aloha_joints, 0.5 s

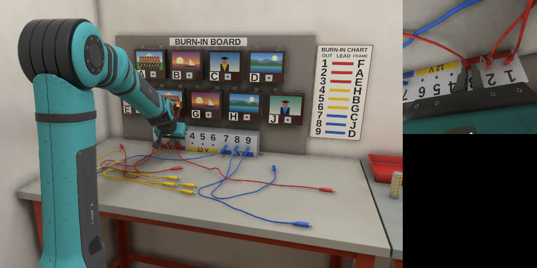R joints -14 2 117 -15 17 19, 772 158 844, 70 10 -71, -14 99 0, 11. Camera -325 -465 1277, 86 41 -30, 43 -90 -1
[-0.241, 0.039, 2.040, -0.264, 0.288, 0.327, 0.10]

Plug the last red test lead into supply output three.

[-0.239, 0.053, 2.028, -0.270, 0.276, 0.331, 0.00]
